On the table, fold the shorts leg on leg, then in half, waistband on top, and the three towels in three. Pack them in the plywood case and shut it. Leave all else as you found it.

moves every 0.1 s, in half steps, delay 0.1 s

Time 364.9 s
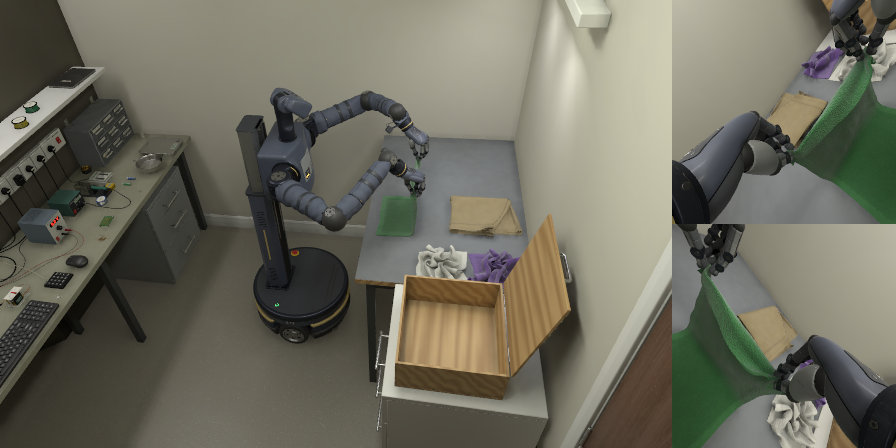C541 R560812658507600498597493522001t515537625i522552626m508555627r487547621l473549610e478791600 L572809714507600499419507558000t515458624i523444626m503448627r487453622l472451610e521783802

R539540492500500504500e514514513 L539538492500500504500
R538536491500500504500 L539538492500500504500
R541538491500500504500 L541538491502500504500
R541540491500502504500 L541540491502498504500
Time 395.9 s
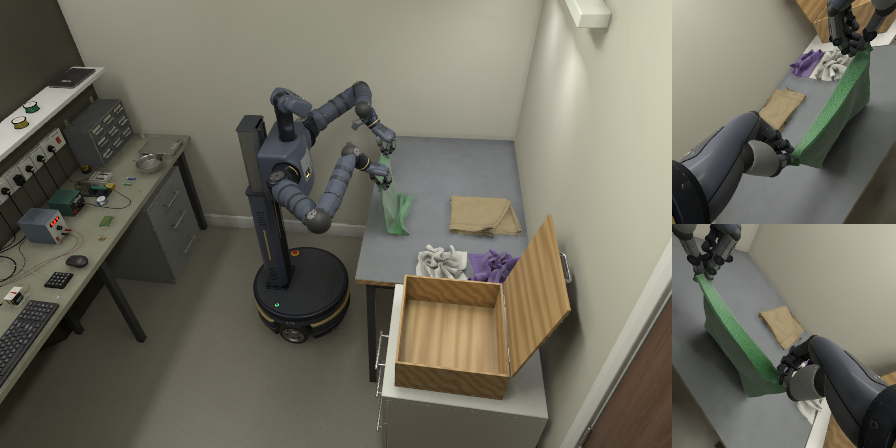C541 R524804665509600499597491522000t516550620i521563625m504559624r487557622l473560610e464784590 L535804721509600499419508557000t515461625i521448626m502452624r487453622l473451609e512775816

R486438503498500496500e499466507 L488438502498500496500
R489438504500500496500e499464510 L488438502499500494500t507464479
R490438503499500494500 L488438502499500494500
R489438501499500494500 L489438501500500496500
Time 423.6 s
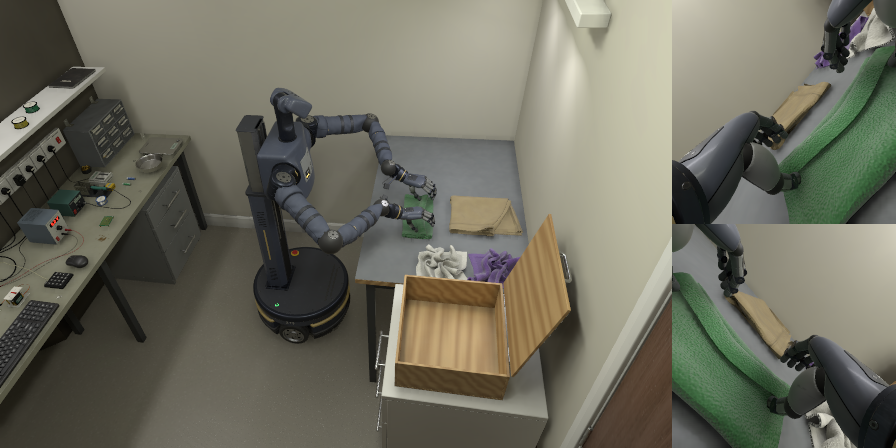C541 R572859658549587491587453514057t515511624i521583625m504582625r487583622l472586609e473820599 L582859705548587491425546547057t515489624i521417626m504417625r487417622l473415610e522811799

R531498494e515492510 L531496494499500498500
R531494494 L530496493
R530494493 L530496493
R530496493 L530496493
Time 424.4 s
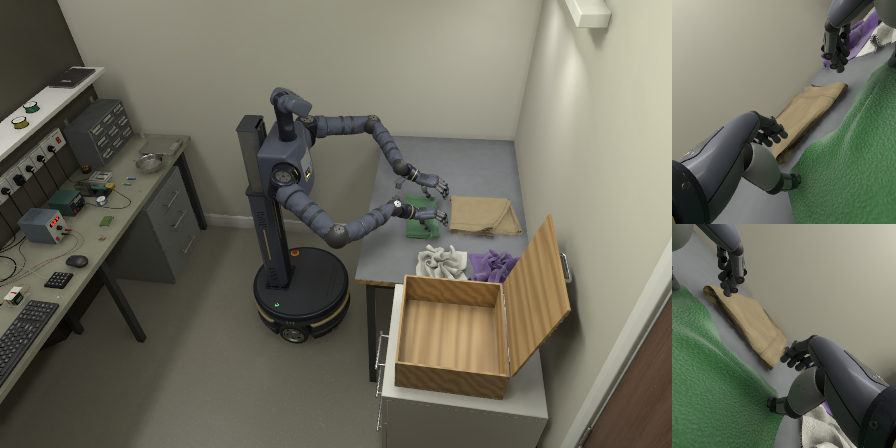C541 R586857655549587490587453514056t515511624i521583625m504582625r487583622l472586609e479817604 L595857703549587490425547547057t515489624i521417626m504417625r487417622l473415610e524810793

R529494495 L530492493
R525494496 L525494496
R516496496 L517496498e505488488
R508498498 Le503492494
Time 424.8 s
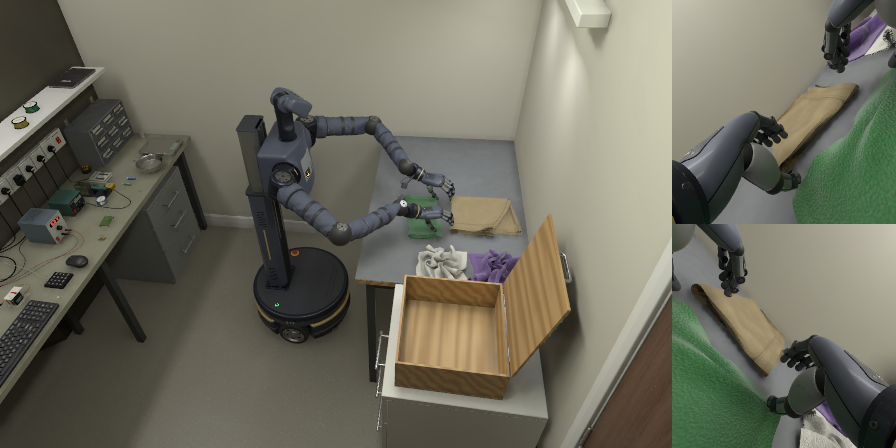C541 R591856654549587490587453514056t515511624i521583625m504582625r487583622l472586609e482817606 L600856702549587490425547547057t515489624i521417626m504417625r487417622l473415610e525810790

Rt500499500e503494501 L502498499
hold
hold
hold
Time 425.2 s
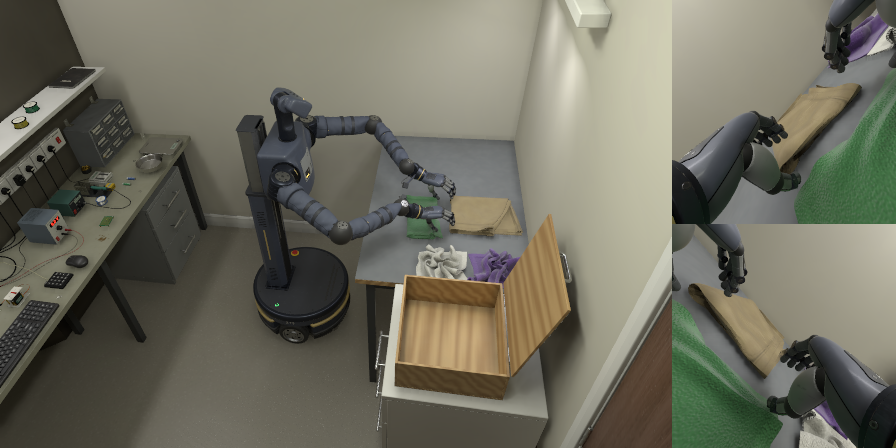C541 R591856654549587491587452514056t515511624i521583625m504582625r487583622l472586609e482816607 L601856701549587490425547546057t515489624i521417626m504417625r487417622l473415610e525809789

R498488496505500504500t500505500i500495500m500495500r500495500l500494500 L496488502498500505500t500495500i500505500m500505500r500505500l500505500
R495474496507498510500l500490500 L496474505496502514500l500509500
R491456491513496516500t500505500i500495500m500495500r500495500l500496500 L494458506494502519500t500495500i500505500m500505500r500505500l500503499
R485448485516496521500t500504500i500495500m500495500r500495500l500497500 L490450507493502524500t500496500i500505500m500505500r500505500l500503499
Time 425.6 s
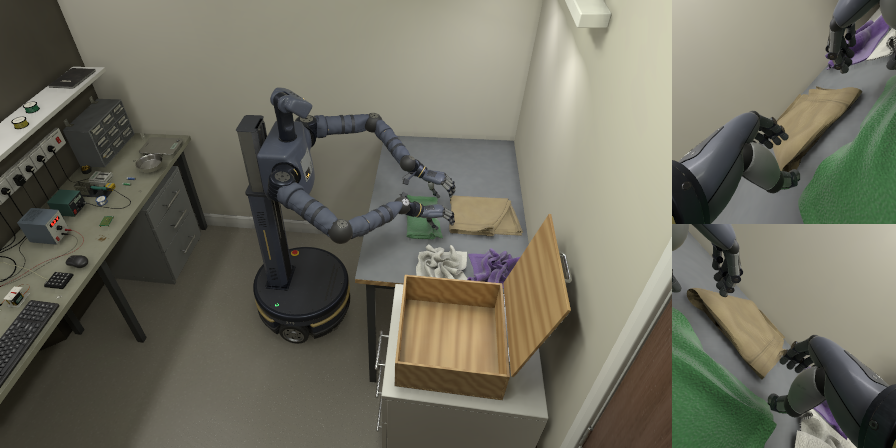C541 R590852653543590496590458513047t515515624i521578626m504577625r487578622l472578610e482811605 L600852702541590488422542546047t515484624i521422626m504422625r487422622l473422609e525804791

R482444480515498519500t500504500 L488444507495504523500t500496500m500504500l500502500
R478448480511500519500t500499500i500499500m501500500 L487446505498504522500t500499500i500501500m500501500r500503500
R473452476505500518500t500507499i500496499m500498499e487452484 L482450501503502519500t500492499i500505499m500502499e500448496
R471452472501502518500t500502500i500499500m500499500 L478452498506500515500t500498500i500501500m500501500
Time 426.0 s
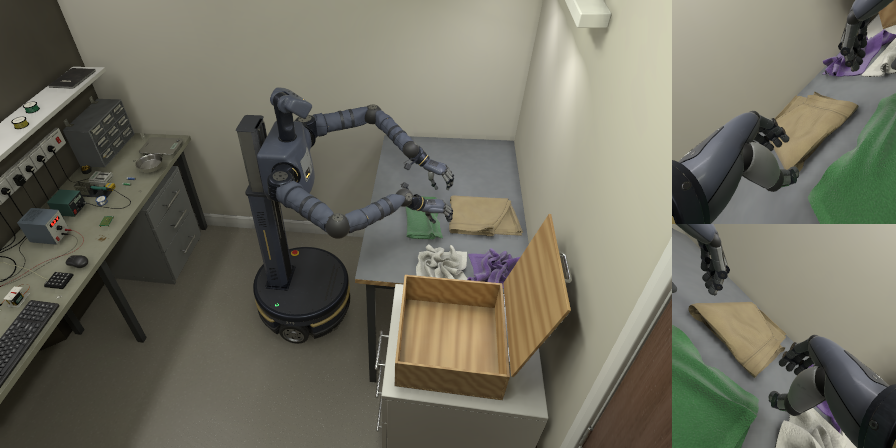C541 R585840649530595504595470511040t515518624i521574625m504574625r487574622l472577610e479800601 L596840703526596485417530547039t515480624i521426625m504426625r487426622l473424609e525793792

R467452468500502516500t500506500i500497500m500498500 L472452495508502514500t500494500i500504500m500502500
R461454466500502516500t500499500i500501500m500500501 L468454492509502513500t500502500i500498500m500500501
R457456459499502514500 L466456489509502513500t500502500
R456456456499502514500t500498500m500501500 L465456485508502514500i500498500
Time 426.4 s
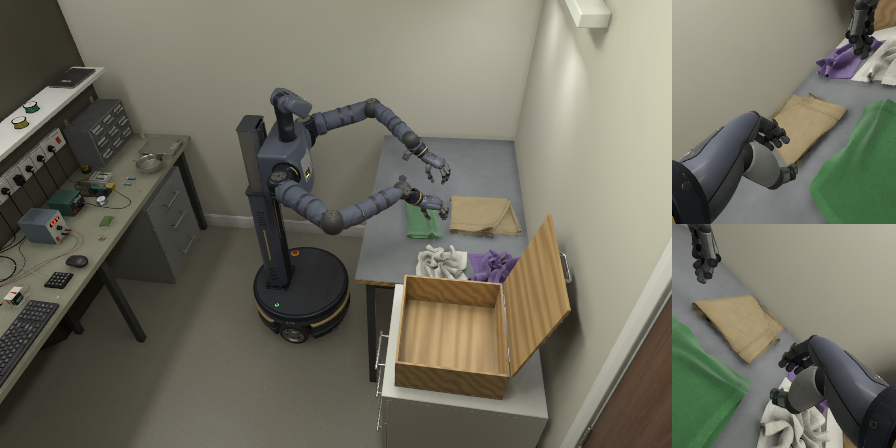C541 R578832642520598503597480509036t515522624i521572625m504573625r487574622l472577610e476794598 L590832702517598490415520549035t515478624i521428625m504427626r487426622l473424609e525787791

R451456452498502517500 L462456484508502514500
R447458449498502517500 L458458482508502514500e497464479
R443460445500502516500 L455460479508500514500
R441462441500502516500 L455462479508500511500
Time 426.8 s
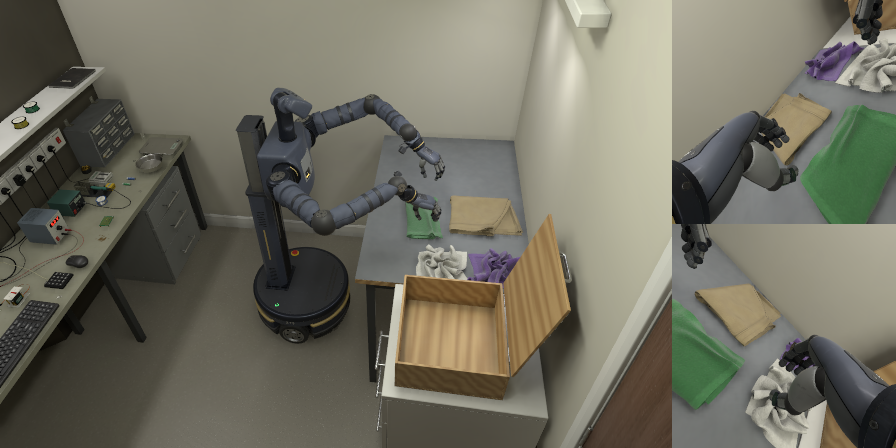C541 R567823632509600501599491508038t515520624i521573625m504574625r487574622l472577610e469789593 L581823698507600496414508551038t515479624i521426625m504426626r487426622l473424609e524780788

R450470450498502513500e463482482 L460472481507502510500
R464482463499502510500 L472480486505502509500
R482490483 L485490494
R495496496
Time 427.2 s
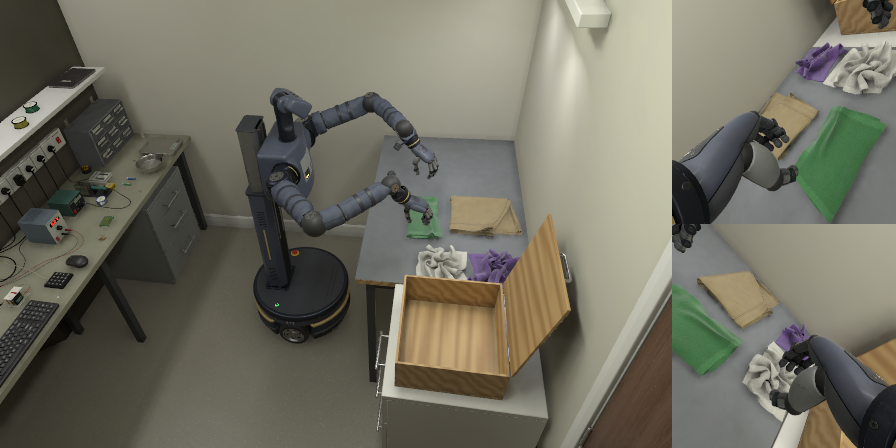C541 R556817622500600501600499507038t515520624i521573625m504574625r487574622l472577610e460786588 L573817695500600500415500552038t515479624i521427625m504426626r487426622l473424609e524775783

hold
hold
B500500499
B504500490
B511500475
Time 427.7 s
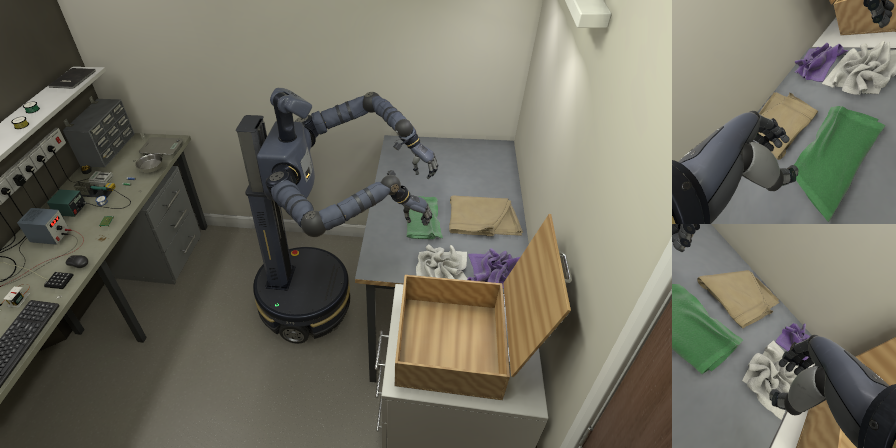C541 R556817621500600501600500507038t515520624i521573625m504574625r487574622l472577610e460786588 L573817694500600500415500552038t515479624i521427625m504426626r487426622l473424609e525775782

R501502497 L503502496 B519499457
R502504492 B524499443
L502502492 B527498436
R498500496 L498500496 B528498435
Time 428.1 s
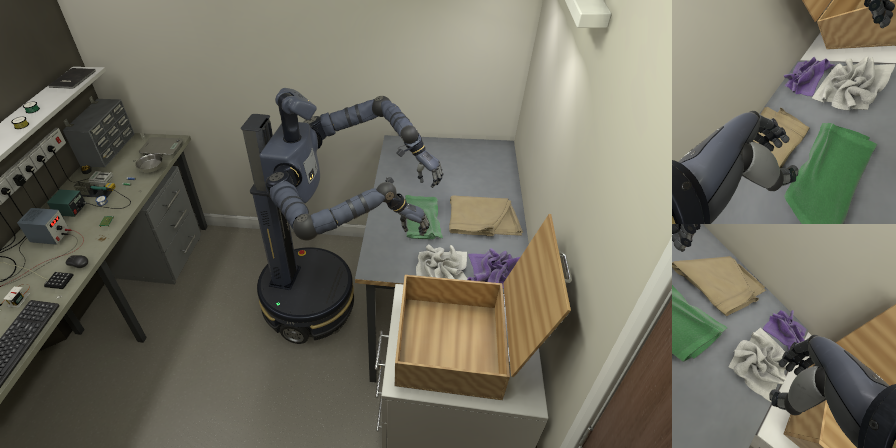C541 R551817604500600500600500495038t515520624i521573625m504574625r487574622l472577610e451786582 L577817675500600500421500561038t515479624i521427625m504426626r487426622l473424609e537775768

B527498439
B523499449
B517499463
R500498504 B509500479
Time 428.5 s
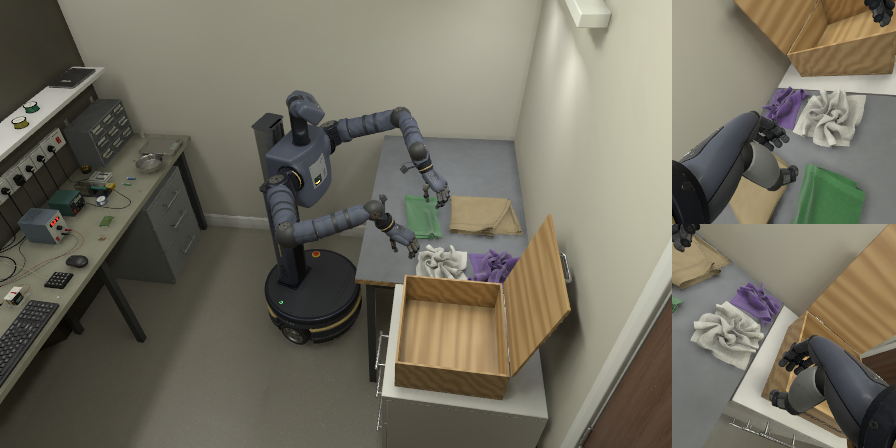C541 R538817578500600501597500477038t515520624i521573625m504574625r487574622l472577610e436786575 L576817643500600500434500575038t515479624i521427625m504426626r487426622l473424609e555775742

L498496505
R499496507 L499496507
hold
hold
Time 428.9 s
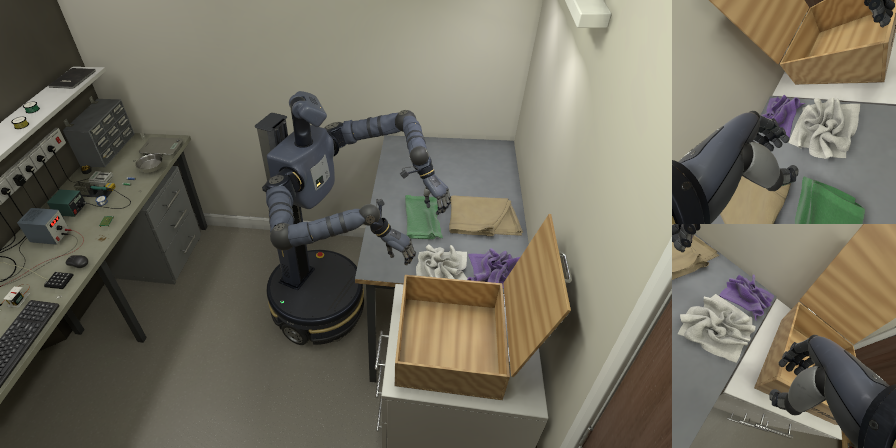C541 R535817574501600501596500473038t515520624i521573625m504574625r487574622l472577610e433786574 L576817637500600500436500577038t515479624i521427625m504426626r487426622l473424609e558775737

hold
L500500500
hold
hold
